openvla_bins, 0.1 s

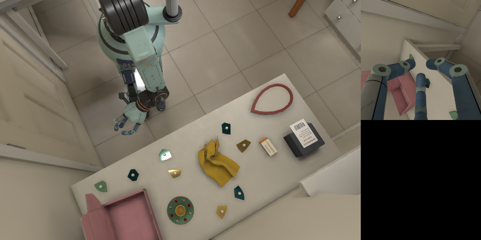R -250 36 1050, -65 59 48, 64 9 76, 22, tips 0 -19 147, 17 9 147, -16 9 147. Base. Camera 1933, 0 -26 -97

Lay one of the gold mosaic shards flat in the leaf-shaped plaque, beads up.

128 128 128 128 128 128 40 128 128 128 128 128 128 128 128 128 137 138 139
